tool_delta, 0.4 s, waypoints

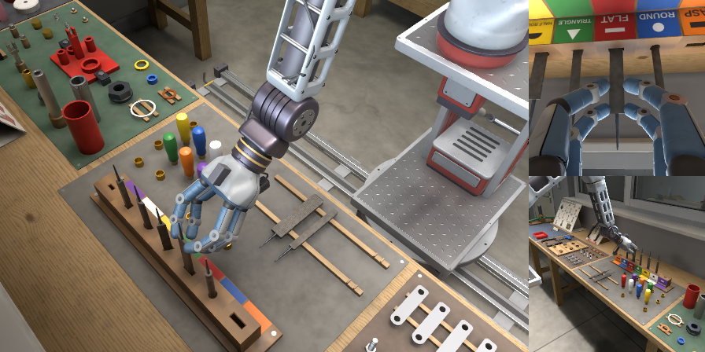R -112 643 390, -58 64 -50, 66 0 -75, 15, tips 18 -16 146, 18 16 146, -18 16 146, -18 -17 147. Camera 786, 0 78 63, 100 0 0

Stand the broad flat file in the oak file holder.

R517501515500500500516t500492500i500507500m500501497r500501497
